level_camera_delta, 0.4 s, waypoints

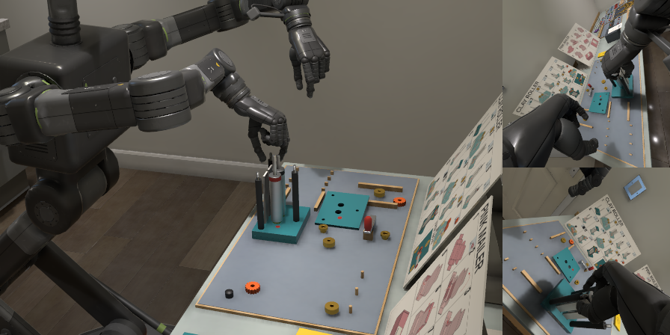R 6 663 1375, 3 97 -25, 99 -7 -14, 11, tips 15 28 124, 15 66 125, 7 44 70, -10 41 63, -22 40 57. L 93 577 1548, 0 100 0, -35 0 93, 24, tips 15 -19 124, 15 -74 126, 6 -43 74, -10 -40 66, -21 -39 60. Base. Camera 821, -3 45 89, 100 6 0

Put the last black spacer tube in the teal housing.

R499466500500500500499t500500500i500500500m500500503r500500503l500500503 L500500500500500500501t500500500i500500500m500500499r500500500l500500500 B500500500
